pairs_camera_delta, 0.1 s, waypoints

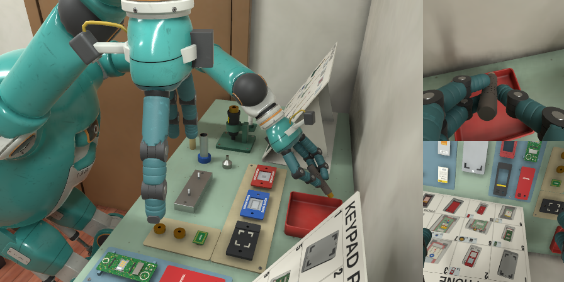R -43 19 365, 1 87 49, 9 -49 87, 126, tips 0 -75 146, 12 74 147, -12 74 147. L 223 79 732, 60 80 -1, -56 42 -72, 4, tips 0 10 145, 12 -12 146, -12 -10 146. Base. Camera 552, -1 -87 -49

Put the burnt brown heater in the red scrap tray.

R: position x=+0 y=+0 z=+0 | L: position x=+8 y=+25 z=+10 rotation rx=+0.4 ry=-0.3 rz=+0.2 grip=-4 thumb thumb_x=+0 thumb_y=-12 thumb_z=-6 index index_x=+0 index_y=+10 index_z=-4 middle middle_x=+0 middle_y=+8 middle_z=-4 | base forward=+0 left=+0 turn_left=+0.0
